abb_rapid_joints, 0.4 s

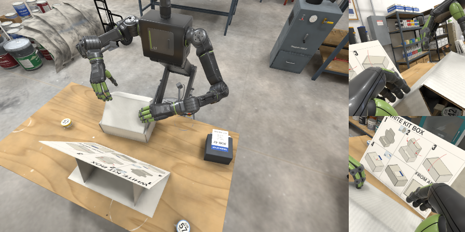R joints 76 36 -53 103 69 -78 46, 527 -66 212, -4 33 -94, 94 33 7, 92, tips 15 -6 124, 21 100 125, 4 101 125, -12 101 122, -27 100 105. L joints 39 38 -25 94 98 -56 -17, 535 117 130, 2 -68 -73, -68 53 -51, 59, tips 15 -10 124, 21 -84 125, 4 -83 125, -12 -84 122, -28 -86 109. Torso joints 336. Base. Camera 974 425 767, -58 -22 -78, -37 93 1
T_ROB_R: MoveAbsJ [75.7,35.6,-52.7,103.0,68.7,-78.2,45.9], vmax, fine, tool0;
T_ROB_R: g_MoveTo 91.9;
T_ROB_R: Set_thumb [15.2,-6.4,124.2];
T_ROB_R: Set_index [20.9,100.5,125.2];
T_ROB_R: Set_middle [3.9,100.5,125.0];
T_ROB_R: Set_ring [-12.3,101.0,121.9];
T_ROB_R: Set_little [-27.4,100.2,104.5];
T_ROB_L: MoveAbsJ [38.7,38.3,-24.9,93.9,98.3,-55.6,-17.2], vmax, fine, tool0;
T_ROB_L: g_MoveTo 58.8;
T_ROB_L: Set_thumb [14.9,-10.0,124.2];
T_ROB_L: Set_index [21.4,-84.2,125.1];
T_ROB_L: Set_middle [4.0,-83.3,125.2];
T_ROB_L: Set_ring [-12.4,-83.9,121.8];
T_ROB_L: Set_little [-27.6,-85.7,109.3];
Set_torso [336.2];
Set_base [0.0,0.0,0.0];

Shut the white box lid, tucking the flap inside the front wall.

T_ROB_R: MoveAbsJ [79.3,24.1,-61.3,103.3,57.3,-89.3,64.7], vmax, fine, tool0;
T_ROB_R: Set_thumb [15.1,-6.4,124.1];
T_ROB_R: Set_index [21.0,100.8,125.4];
T_ROB_R: Set_middle [3.9,100.8,125.1];
T_ROB_R: Set_ring [-12.3,101.2,121.8];
T_ROB_R: Set_little [-27.5,100.5,104.7];
T_ROB_L: MoveAbsJ [38.7,38.3,-25.0,93.9,98.2,-55.6,-17.1], vmax, fine, tool0;
T_ROB_L: g_MoveTo 56.7;
T_ROB_L: Set_thumb [14.9,-9.4,124.3];
T_ROB_L: Set_index [21.4,-80.8,125.6];
T_ROB_L: Set_middle [4.1,-83.2,125.2];
T_ROB_L: Set_ring [-12.4,-84.2,121.8];
T_ROB_L: Set_little [-27.5,-85.7,109.3];
Set_base [0.1,0.1,0.0];
